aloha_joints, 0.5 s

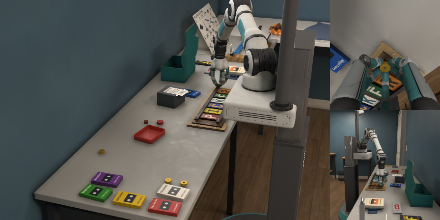R joints 62 59 73 0 48 134, 368 -574 55, 0 0 -100, -96 28 0, 24, tips 0 -20 146, 20 -1 146, 15 13 147, -10 17 147, -20 -1 147. Torso joints 733. Base. Camera -228 1961 1078, 31 -85 -42, -94 -34 -1
[1.079, 1.030, 1.269, 0.002, 0.842, 2.346, 0.15, 0.000, -0.020, 0.146, 0.020, -0.001, 0.146, 0.015, 0.013, 0.147, -0.010, 0.017, 0.147, -0.020, -0.001, 0.147, 0.733, 0.000, 0.000, 0.000]

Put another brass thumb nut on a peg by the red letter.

[1.028, 0.864, 1.429, 0.001, 0.844, 2.215, 0.26, 0.000, -0.029, 0.146, 0.028, -0.008, 0.147, 0.019, 0.023, 0.147, -0.016, 0.023, 0.146, -0.028, -0.008, 0.146, 0.733, 0.000, 0.000, 0.000]
